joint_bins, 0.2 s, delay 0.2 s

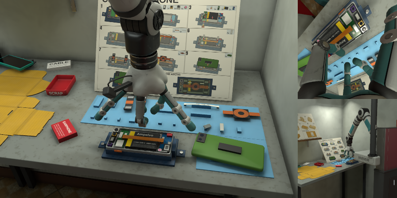R joints 4 33 110 0 38 -16, 560 -36 58, -1 0 -100, 98 21 -1, 29, tips 0 -23 133, 113 -37 129, 13 18 133, -13 18 132, -113 -37 129. Torso joints 689. Base. Camera 81 -281 485, 74 37 -57, 42 -91 -4

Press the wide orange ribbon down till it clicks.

128 129 128 128 127 128 101 128 123 134 128 128 128 131 132 134 125 132 135 128 128 128 128 128 128 128
